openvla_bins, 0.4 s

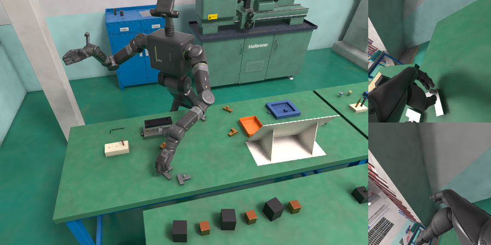R -614 -373 1384, 39 48 -78, -92 18 -35, 96, tips 15 -12 123, 21 106 124, 4 106 125, -13 107 122, -28 104 102. L -112 246 1306, 2 76 65, 61 -52 59, 19, tips 15 -30 124, 24 -63 126, 6 -65 125, -10 -40 66, -21 -39 60. Base. Camera 1081, -2 -76 -65

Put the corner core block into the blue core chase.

128 128 128 128 128 128 255 128 128 128 128 128 128 128 128 128 128 128 128 128 128 128 128 131 130 128 128 128 17 128 123 128 128 134 128 128 132 128 128 128 128 128 128 128 128 128 128
